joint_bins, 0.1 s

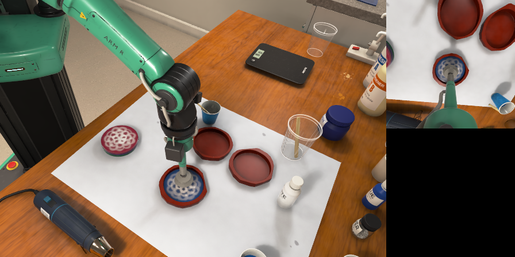R joints -53 55 11 57 0 51 79, 420 477 29, 5 8 -100, 45 89 9, 40. Torso joints 632. Camera 770 396 615, -64 17 -75, 19 98 6

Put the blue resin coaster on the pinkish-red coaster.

128 131 128 126 128 126 128 255 128
